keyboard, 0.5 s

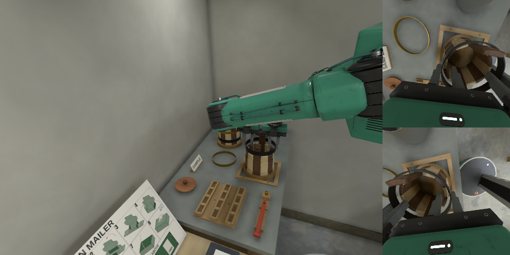R 357 597 913, 1 100 0, 89 -1 -46, 25. L 241 598 970, -1 100 0, 89 1 -45, 26. Base. Camera 770, -5 44 90, 99 11 0

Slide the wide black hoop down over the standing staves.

R> a2 f9 w2 L> a2 f8 w1 x1
